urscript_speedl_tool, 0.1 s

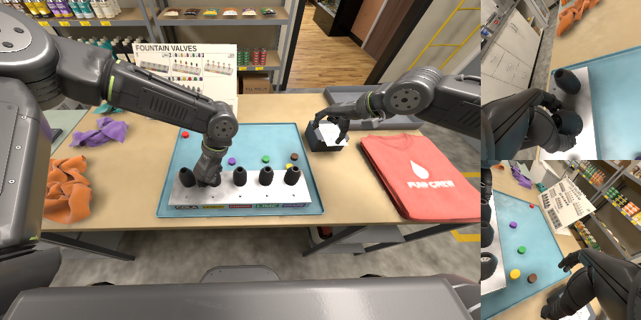R 254 352 364, 0 100 0, -58 0 82, 65, tips 12 0 104, 20 78 106, 6 78 105, -8 34 56, -18 33 50. L -84 443 273, 23 96 17, 74 -29 61, 39, tips 13 -14 104, 21 -65 105, 5 -65 105, -9 -36 47, -18 -35 42. Base. Head -1 53. Camera 527, 0 80 60, 100 0 0

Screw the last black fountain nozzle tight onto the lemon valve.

speedl(in_tool([0.000, 0.000, 0.000, 0.00, 0.00, 0.00]), a=5) # right
rq_move(46) # right
set_thumb([0.000, 0.000, 0.000]) # right
set_index([0.000, 0.000, 0.000]) # right
set_middle([0.000, 0.000, 0.000]) # right
set_ring([0.000, 0.000, 0.000]) # right
set_little([0.000, 0.000, 0.000]) # right
speedl(in_tool([0.000, 0.000, 0.000, 0.00, 0.00, 0.00]), a=5) # left
rq_move(181) # left
set_thumb([0.003, 0.011, 0.010]) # left
set_index([0.000, 0.000, 0.000]) # left
set_middle([0.000, 0.000, 0.000]) # left
set_ring([0.000, 0.000, 0.000]) # left
set_little([0.000, 0.000, 0.000]) # left
set_base([0.000, 0.000, 0.00])
set_head([0.00, 0.00])
